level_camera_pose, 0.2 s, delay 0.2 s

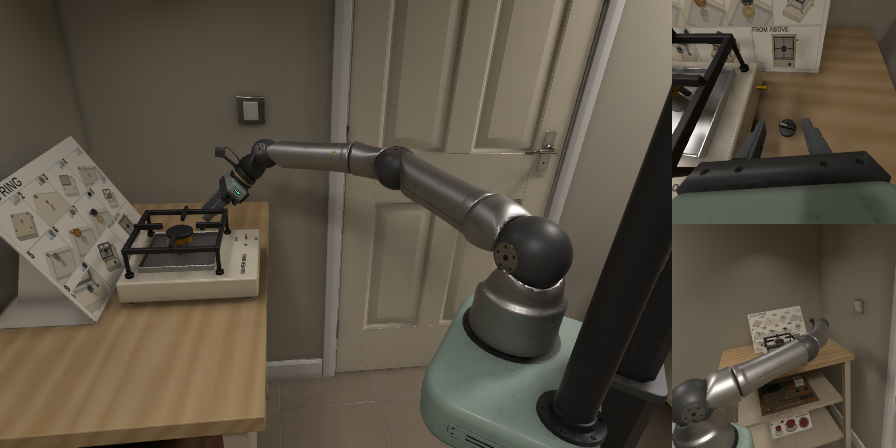R -326 507 1053, -70 69 -22, -30 0 96, 52. Base. Camera 582, 2 45 89, 100 -4 0
R418627513430569478470500596052 B500500500

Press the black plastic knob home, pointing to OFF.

R418632514429567477470500595052
